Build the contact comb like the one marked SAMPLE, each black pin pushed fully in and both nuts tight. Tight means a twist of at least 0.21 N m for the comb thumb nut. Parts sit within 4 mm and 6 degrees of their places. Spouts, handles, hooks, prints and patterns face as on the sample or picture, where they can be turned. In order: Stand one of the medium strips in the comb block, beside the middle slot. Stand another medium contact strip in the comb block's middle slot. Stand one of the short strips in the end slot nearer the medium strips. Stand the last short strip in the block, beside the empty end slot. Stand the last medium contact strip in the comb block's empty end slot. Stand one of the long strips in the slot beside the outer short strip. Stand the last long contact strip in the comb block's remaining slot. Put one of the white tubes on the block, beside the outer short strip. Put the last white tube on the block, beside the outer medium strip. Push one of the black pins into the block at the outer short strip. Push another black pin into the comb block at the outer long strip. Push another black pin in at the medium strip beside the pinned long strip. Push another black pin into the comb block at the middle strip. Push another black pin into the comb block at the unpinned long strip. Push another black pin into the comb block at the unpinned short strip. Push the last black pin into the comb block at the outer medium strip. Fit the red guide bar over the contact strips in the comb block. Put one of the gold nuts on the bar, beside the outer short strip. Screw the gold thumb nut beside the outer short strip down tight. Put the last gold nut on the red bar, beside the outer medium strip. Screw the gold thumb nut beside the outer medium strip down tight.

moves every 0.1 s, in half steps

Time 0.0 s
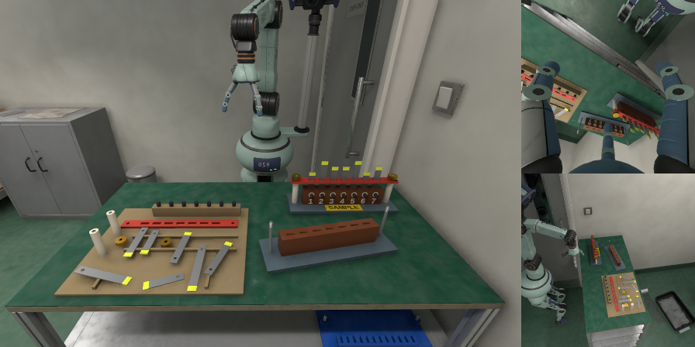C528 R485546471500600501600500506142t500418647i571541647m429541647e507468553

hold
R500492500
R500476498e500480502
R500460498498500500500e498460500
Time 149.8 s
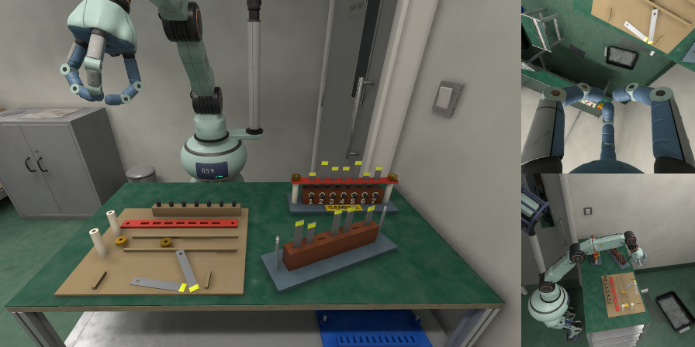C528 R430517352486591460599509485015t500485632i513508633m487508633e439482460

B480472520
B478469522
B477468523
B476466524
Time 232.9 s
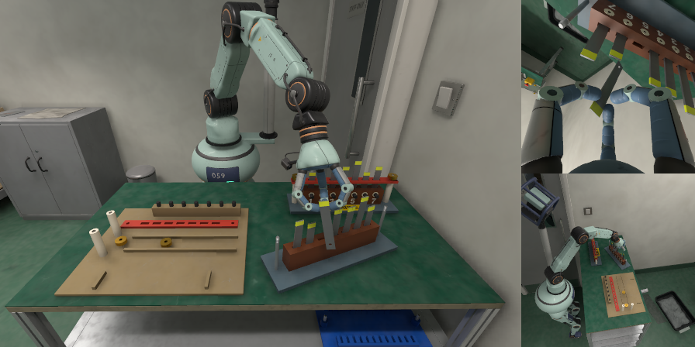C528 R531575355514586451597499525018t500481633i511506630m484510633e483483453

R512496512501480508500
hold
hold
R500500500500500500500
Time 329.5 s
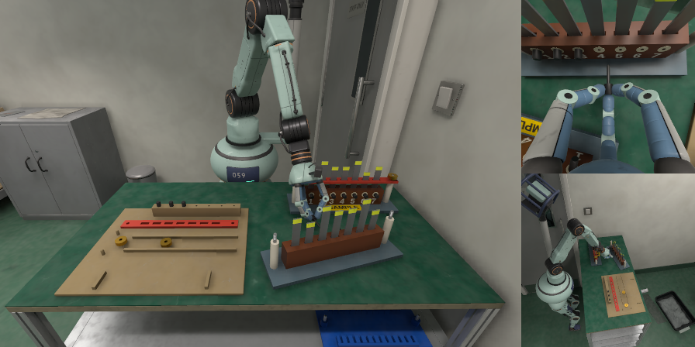C528 R535604387517582446406530517007t500487646i512507646m494504643e500477459

R535524492482500503500
R517516495
R506506497
hold
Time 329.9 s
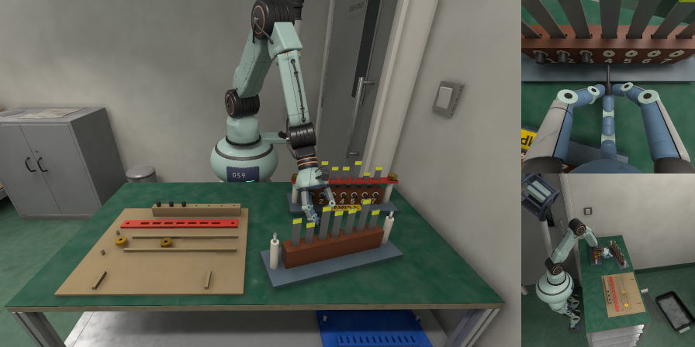C528 R538607386516579441406530515007t500487646i512507646m494504643e505481457

hold
R502500488
R504502475502500502500
R505502479
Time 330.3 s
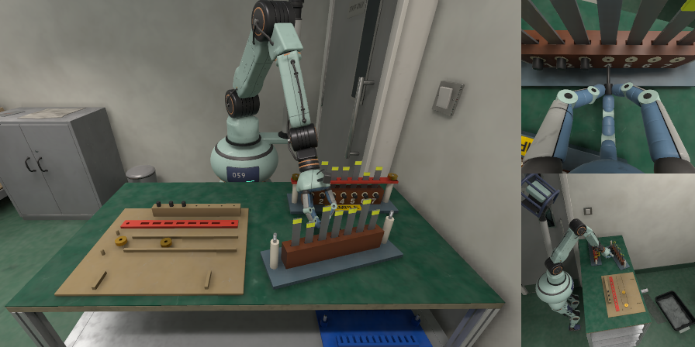C528 R539607382516580442406529515007t500487646i512507646m494504643e506482456

R504500487
R501500494t500506497m500499500
R501500494
R501500494
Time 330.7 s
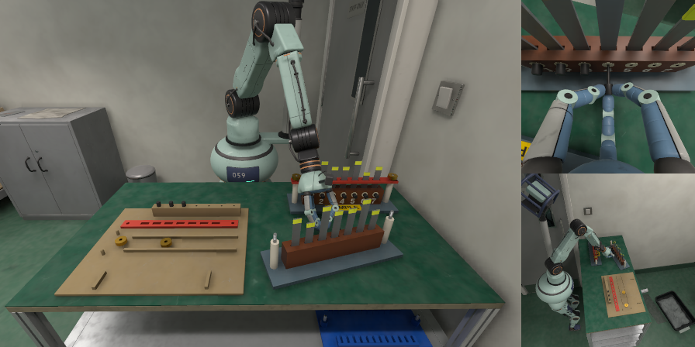C528 R539607381516580442406529515007t500487646i512508646m493504643e506483455

R501500494
R503500493
R503500491
hold
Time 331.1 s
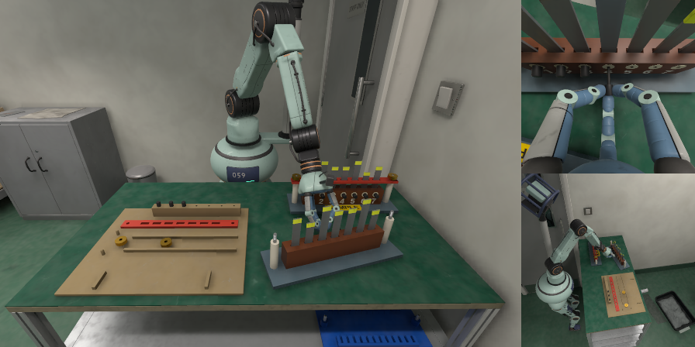C528 R540607380516580442406529515007t500488646i512508646m493504644e506483454

hold
hold
R501498496t500507497i493491496m505497498
Rt500508496i492490495m507496496
R501498496
